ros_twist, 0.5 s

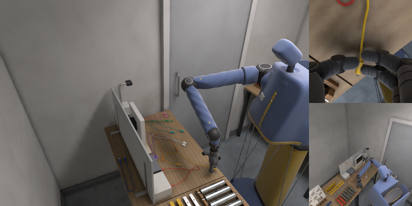R 492 123 23, -7 -1 -100, -47 -88 4, 2, tips 0 -14 157, 15 10 159, -15 11 160. Base. Camera 955 1218 1389, -3 -83 -56, -100 6 -3

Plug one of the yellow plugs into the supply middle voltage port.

twist: {linear: {x: -0.007, y: 0.005, z: -0.031}, angular: {x: 0.00, y: 0.00, z: -0.02}}
gripper: {position: 0.000}
thumb: {thumb_x: 0.000, thumb_y: -0.008, thumb_z: 0.007}
index: {index_x: 0.000, index_y: 0.007, index_z: 0.006}
middle: {middle_x: 0.000, middle_y: 0.006, middle_z: 0.005}
cmd_vel: {linear: {x: 0.000, y: 0.000}, angular: {z: 0.000}}
